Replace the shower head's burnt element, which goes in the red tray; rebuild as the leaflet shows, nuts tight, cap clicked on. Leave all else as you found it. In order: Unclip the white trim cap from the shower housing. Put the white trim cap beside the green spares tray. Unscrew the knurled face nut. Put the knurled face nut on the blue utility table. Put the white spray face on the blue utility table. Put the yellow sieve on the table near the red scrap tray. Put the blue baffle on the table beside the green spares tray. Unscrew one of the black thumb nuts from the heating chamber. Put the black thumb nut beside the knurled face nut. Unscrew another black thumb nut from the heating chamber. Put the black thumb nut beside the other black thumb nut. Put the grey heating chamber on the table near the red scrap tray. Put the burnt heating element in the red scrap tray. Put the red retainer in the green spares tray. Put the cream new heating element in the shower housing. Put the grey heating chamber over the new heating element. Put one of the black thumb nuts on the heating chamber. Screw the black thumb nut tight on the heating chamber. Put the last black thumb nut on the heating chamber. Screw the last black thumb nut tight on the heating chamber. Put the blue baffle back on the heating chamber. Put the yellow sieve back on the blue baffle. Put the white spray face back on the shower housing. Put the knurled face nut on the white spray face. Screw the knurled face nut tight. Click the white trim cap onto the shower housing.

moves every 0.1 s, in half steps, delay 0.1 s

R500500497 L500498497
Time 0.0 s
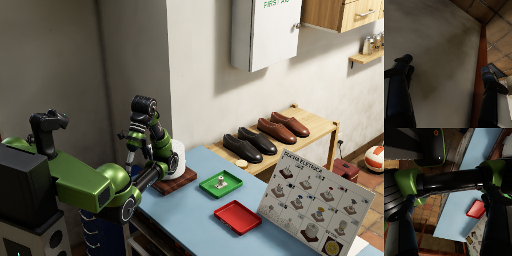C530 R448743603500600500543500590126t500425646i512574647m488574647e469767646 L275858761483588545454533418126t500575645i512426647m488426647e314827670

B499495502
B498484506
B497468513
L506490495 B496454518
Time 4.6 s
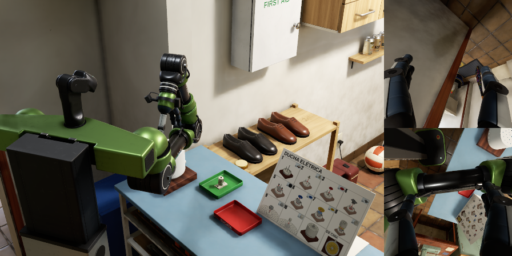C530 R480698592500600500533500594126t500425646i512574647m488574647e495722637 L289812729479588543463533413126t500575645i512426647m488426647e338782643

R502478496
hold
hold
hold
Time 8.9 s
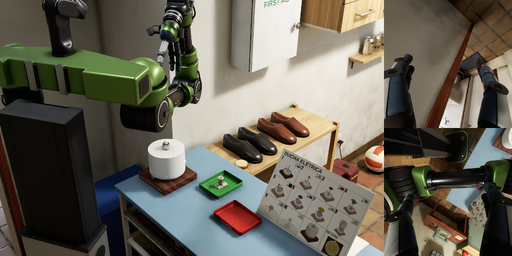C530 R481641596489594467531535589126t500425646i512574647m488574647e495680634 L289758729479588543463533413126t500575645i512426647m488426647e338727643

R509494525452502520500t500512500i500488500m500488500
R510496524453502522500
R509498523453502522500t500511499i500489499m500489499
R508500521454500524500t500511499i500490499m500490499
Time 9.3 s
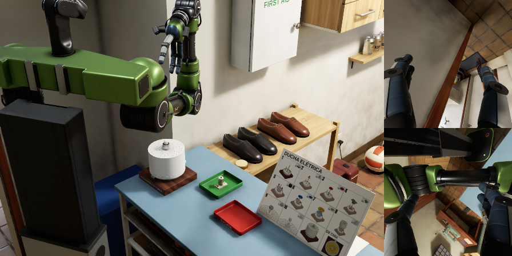C530 R482640600479580444526560576112t500435646i512564647m488564647e495690631 L289758729479588543463533413126t500575645i512426647m488426647e338727643

R504498518453502527500t500511500i500489500m500489500
R502496518454502528500t500512500i500488500m500488500
R502494518455504530500t500513500i500487500m500487500
R500492519458504531500t500512500i500488500m500488500
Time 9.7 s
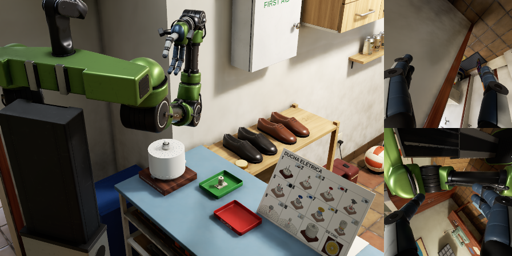C530 R482639603468560426517580558088t500447645i512552647m488552647e494701626 L289758729479588543463533413126t500575645i512426647m488426647e338727643

R499488522460506534500t500512500i500488500m500488500
R500486526460508534500t500512500i500488500m500488500
R501484528461510536500t500512500i500488500m500488500
R500484531461512536500t500512500i500488500m500488500
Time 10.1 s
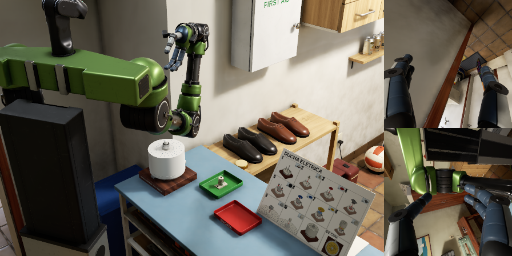C530 R482637606458535417503593538059t500462645i512538647m488538647e493709621 L289758729479588543463533413126t500575645i512426647m488426647e338727643

R502482534461514536500t500512500i500488500m500488500
R503482538461516536500t500505499i500496499m500496499
R505482542462516533500t500518494i500486496m500486496
R504482545462518533500t500502500i500498500m500498500
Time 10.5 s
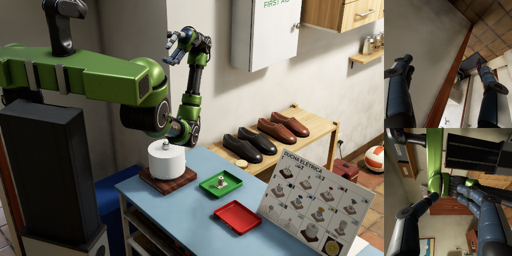C530 R482633612448508415486597518033t500475645i512525646m488525646e491717616 L289758729479588543463533413126t500575645i512426647m488426647e338727643

R506482548462520533500t500516495i500488497m500488497
R508484551462520533500t500495503i500502502m500502502
R511486556462522530500t500508498i500494499m500494499
R512486561462522530500t500492503i500504502m500504502
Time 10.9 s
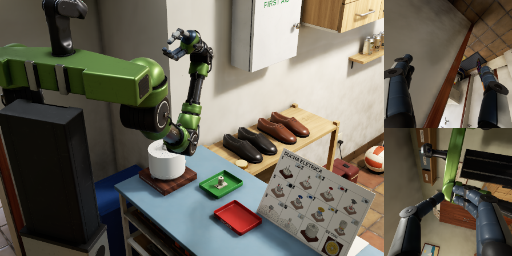C530 R482630620440481422470595500014t500486642i512517644m488517644e490723611 L289758729479588543463533413126t500575645i512426647m488426647e338727643

R515488566461522529500
R516490568458524528500
R518496571460524527500
R519498573459526525500
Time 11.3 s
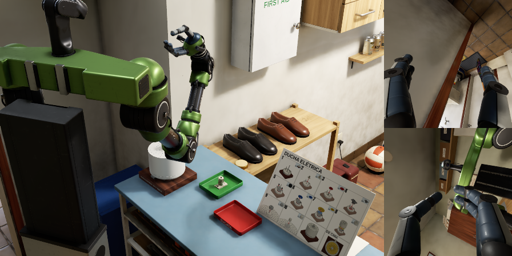C530 R484627631437456436454588486023t500479645i512520646m488520646e489727606 L289758729479588543463533413126t500575645i512426647m488426647e338727643

R521504576459526525500
R522508578458528523500
R524512581459528521500
R525516583458528519500
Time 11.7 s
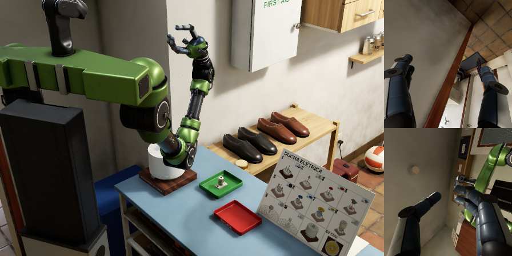C530 R487627644437436457440576475025t500478645i512520646m488520646e487731601 L289758729479588543463533413126t500575645i512426647m488426647e338727643

R526522585457528517500
R527526586457528517500
R530530587456528516500
R532534586455526514500
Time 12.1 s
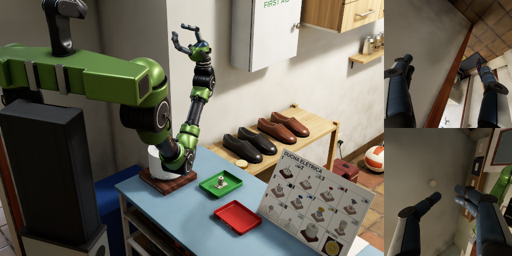C530 R491630658439423482429563469025t500478645i512520646m488520646e486735597 L289758729479588543463533413126t500575645i512426647m488426647e338727643

R532538586455524514500
R532540582455522514500
R525530560466516509500
hold
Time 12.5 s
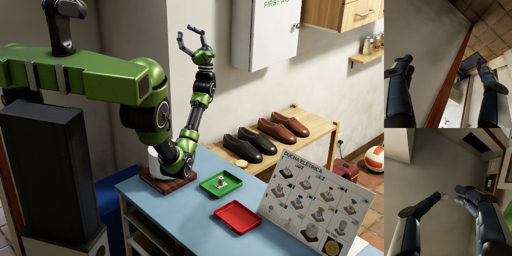C530 R495635673445417510420549466025t500478645i512520646m488520646e485737594 L289758729479588543463533413126t500575645i512426647m488426647e338727643

R506506510
hold
hold
hold
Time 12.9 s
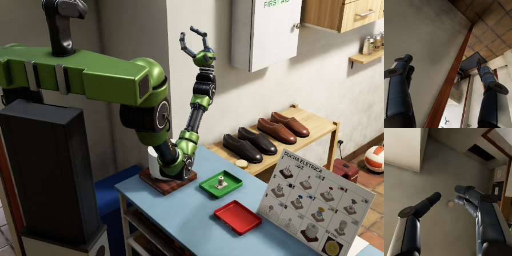C530 R497638678447417519418544465025t500478645i512520646m488520646e485738593 L289758729479588543463533413126t500575645i512426647m488426647e338727643

hold
hold
R503498493
R505496492
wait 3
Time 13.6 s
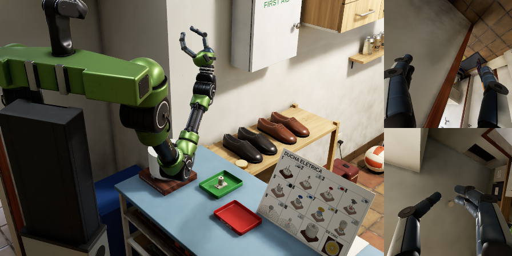C530 R497638678447417519418544465025t500478645i512520646m488520646e485738593 L289758729479588543463533413126t500575645i512426647m488426647e338727643

R501498494
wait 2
R512514523484504505500
R523528549470508509500
R531544570457510515500
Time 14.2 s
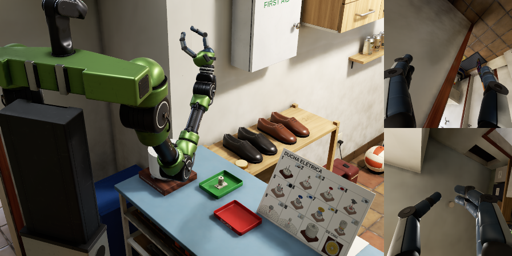C530 R498638679448418523417542464025t500478645i512520646m488520646e485738593 L289758729479588543463533413126t500575645i512426647m488426647e338727643

R534550578451510516500
R534558578449508517500
R532562574449506517500
R530566571449506517500
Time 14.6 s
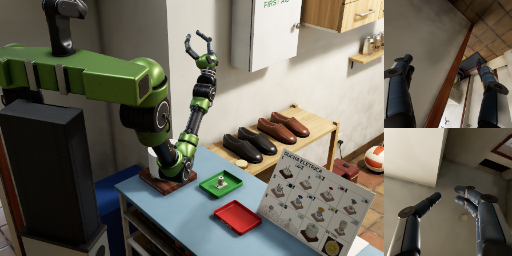C530 R503646692457422545412525459025t500478645i512520646m488520646e484739591 L289758729479588543463533413126t500575645i512426647m488426647e338727643

R529570567449506517500
R527576563448506518500
R524582558448504518500
R521586553447504516500
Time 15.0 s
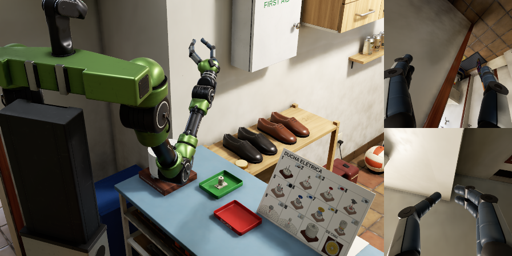C530 R508658704466433566409505458025t500478645i512520646m488520646e483739590 L289758729479588543463533413126t500575645i512426647m488426647e338727643

R517588551447504514500
R514592545446504512500
R511594540447506509500
R505596535448506506500
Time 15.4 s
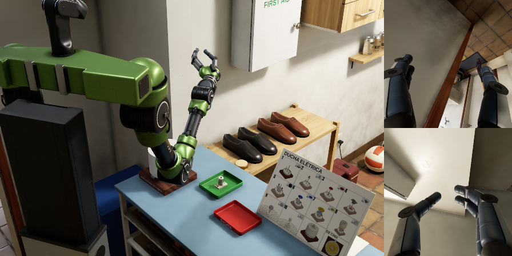C530 R510672713472452583409486461025t500478645i512520646m488520646e483740590 L289758729479588543463533413126t500575645i512426647m488426647e338727643

R500596531447506502500
R493596528447504498500
R491596524446504493500
R488594519446504489500
